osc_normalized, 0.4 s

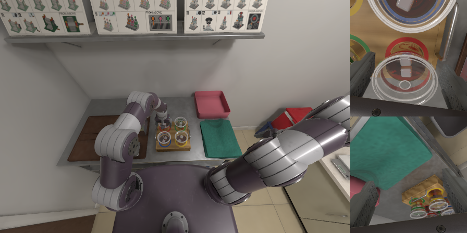R 262 -471 307, 19 31 -93, -85 53 1, 94. L 496 63 163, 6 0 -100, 13 99 1, 93. Base. Camera 15 -5 930, 59 -2 -81, -4 -100 0

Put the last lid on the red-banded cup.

[0.000, 0.000, 0.000, 0.000, 0.000, 0.000, -1.00, 0.011, -0.005, -0.023, 0.005, 0.052, -0.011, -0.89, 0.000, 0.000, 0.000]
